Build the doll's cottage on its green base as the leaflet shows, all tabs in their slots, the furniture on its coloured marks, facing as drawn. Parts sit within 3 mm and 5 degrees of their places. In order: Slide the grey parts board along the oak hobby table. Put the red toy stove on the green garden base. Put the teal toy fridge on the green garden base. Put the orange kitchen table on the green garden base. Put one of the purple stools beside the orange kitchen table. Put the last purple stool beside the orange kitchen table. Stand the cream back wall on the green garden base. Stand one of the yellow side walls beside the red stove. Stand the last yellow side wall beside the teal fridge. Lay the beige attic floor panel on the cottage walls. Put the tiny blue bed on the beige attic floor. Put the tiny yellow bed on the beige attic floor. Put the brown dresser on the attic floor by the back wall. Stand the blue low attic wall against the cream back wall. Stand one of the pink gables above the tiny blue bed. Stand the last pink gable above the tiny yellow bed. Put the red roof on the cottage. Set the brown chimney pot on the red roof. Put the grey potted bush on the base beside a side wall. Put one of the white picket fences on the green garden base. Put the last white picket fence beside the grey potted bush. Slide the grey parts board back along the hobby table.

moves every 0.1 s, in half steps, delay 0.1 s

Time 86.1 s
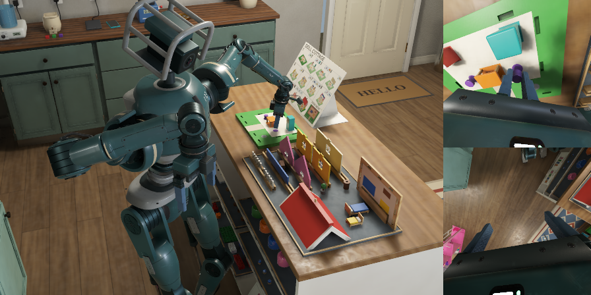C533 R480690494500600500556500583110e408658489 L557794751487599502479500402019e512691726

hold
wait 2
L498508501
L498514501
L500516500
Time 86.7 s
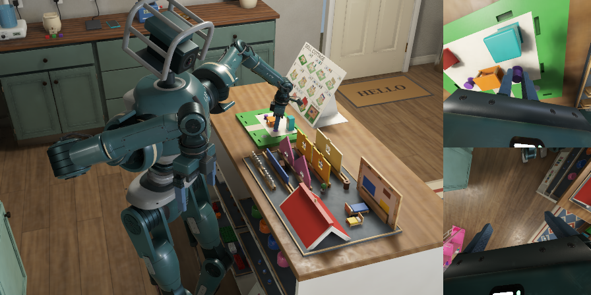C533 R480690494500600500556500583110e408658489 L557795751487599502479500402019e513692726

L500514500
hold
L500504500
hold
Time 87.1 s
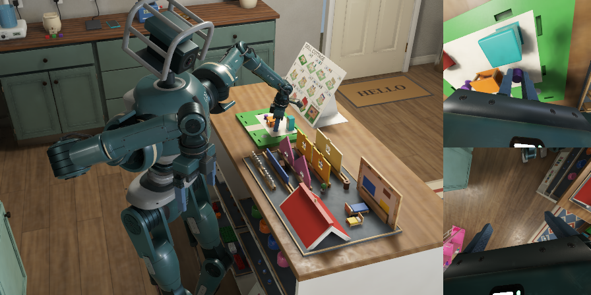C533 R480690493500600500556500583110e408658489 L557797751487599503479500402019e514692726

hold
hold
L500504500500500500511
hold
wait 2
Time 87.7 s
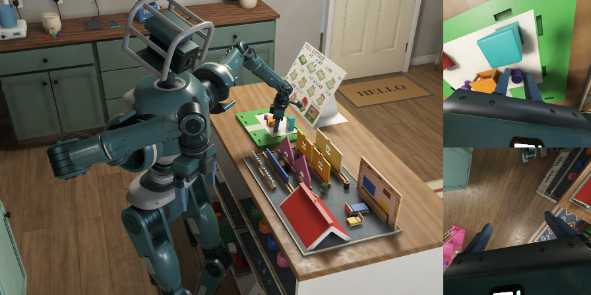C533 R480690494500600500556500583110e408658489 L557798751487599503479500402030e514693726

hold
hold
L500486500
L499470498
L502446495
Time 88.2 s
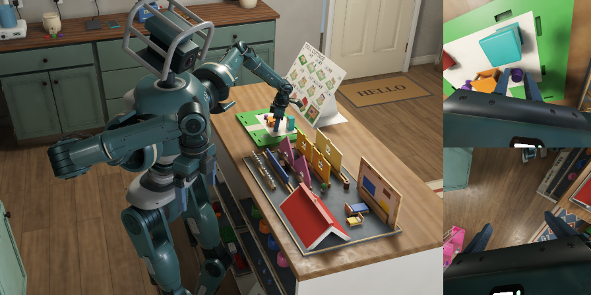C533 R480690494500600500556500583110e408658489 L557795751487599503479500402030e512691726

L509428485498504501494
L523422468497512499500e468474506
L537426446497520499500
L549438429497526497500
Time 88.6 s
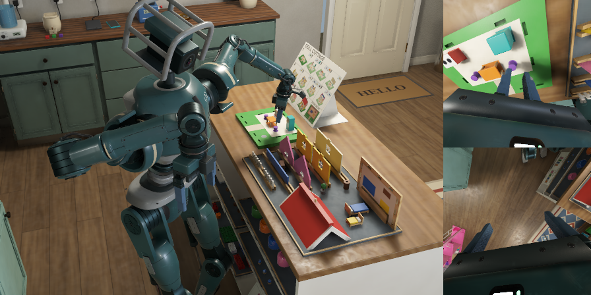C533 R480690494500600500556500583110e409658489 L561779745488599503471499404024e506685727

L554452421495530498500
L559466416495534498500
L560474414494536496500e531512495
L560478414494536496500
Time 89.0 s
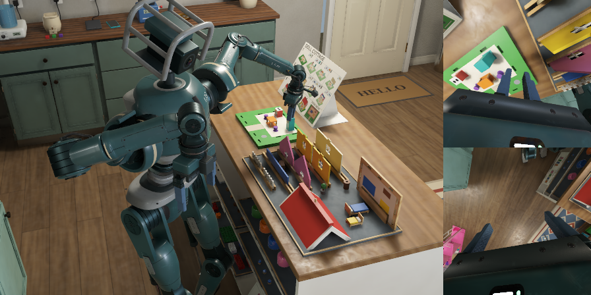C533 R480690494500600500556500583110e408658489 L573771727491600502449497414024e510684726

L559482416496536495500
L557486417496536495500
L557486417496536495500
L557484417497538497500
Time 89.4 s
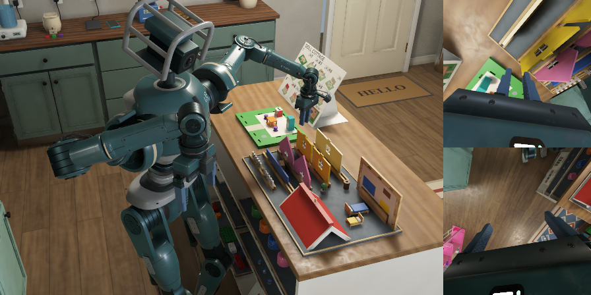C533 R480690494500600500556500583110e408658489 L585767710495600501428497430024e519687724

L558484414498538496500
L560486414498536495500
L561488413498534495500
L561492413498532495500
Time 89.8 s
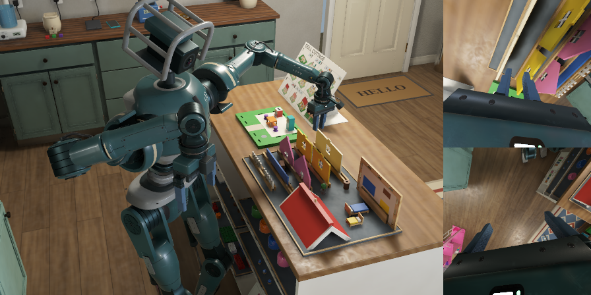C533 R480690494500600500556500583110e408658489 L599764689498600500411499455024e531690718

L560498414498528496500
L549508425498524496500
L540516442498518496500
L523522468499510498500
